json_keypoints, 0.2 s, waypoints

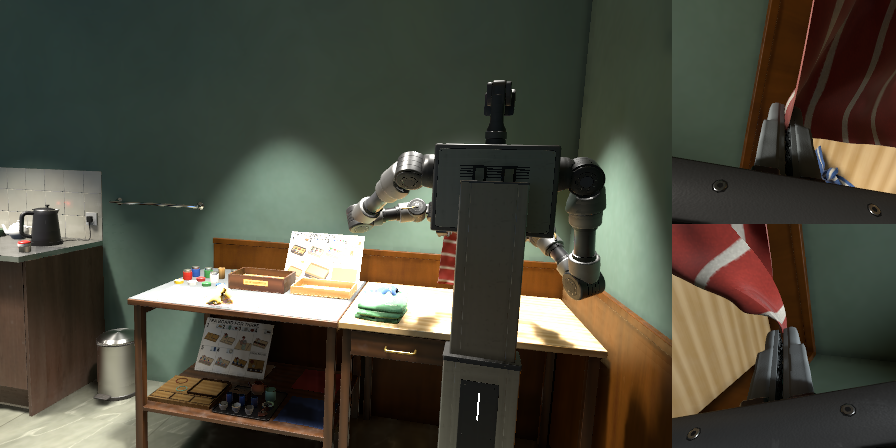R 580 -152 1176, 87 16 -46, 45 9 89, 2. L 568 151 1175, 87 -21 -45, -47 -2 -88, 2. Base. Camera -1503 40 1423, 95 29 -12, 29 -96 3
{"right": {"points": [475.4, -171.1, 1231.3, 574.9, -152.7, 1165.9, 584.9, -150.6, 1185.3]}, "left": {"points": [463.8, 176.4, 1229.6, 562.6, 150.9, 1165.4, 572.9, 151.3, 1185.0]}, "base": [0.0, 0.0, 0.000]}

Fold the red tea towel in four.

{"right": {"points": [475.4, -171.1, 1231.4, 574.5, -152.7, 1165.2, 585.2, -150.6, 1186.0]}, "left": {"points": [463.7, 176.5, 1229.8, 562.2, 151.0, 1165.1, 573.2, 151.5, 1185.9]}}
